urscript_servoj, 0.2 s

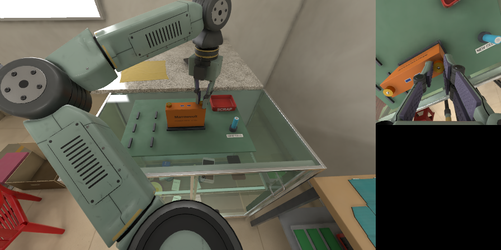R joints -51 116 68 106 58 102 -34, 633 -72 139, 0 0 -100, -50 -87 0, 18. Torso joints 571. Base. Head -3 47. Camera 236 -4 433, 69 -3 -73, -5 -100 0
servoj([-0.8922, 2.0253, 1.1820, 1.8501, 1.0152, 1.7775, -0.5904])
rq_move(217)
set_torso([0.571])
set_base([0.000, 0.000, 0.0000])
set_head([-0.0453, 0.8131])

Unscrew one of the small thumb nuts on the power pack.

servoj([-0.8990, 2.0393, 1.1895, 1.8512, 1.0053, 1.7654, -1.0879])
rq_move(223)
set_base([0.000, 0.000, -0.0001])
set_head([-0.0457, 0.8111])
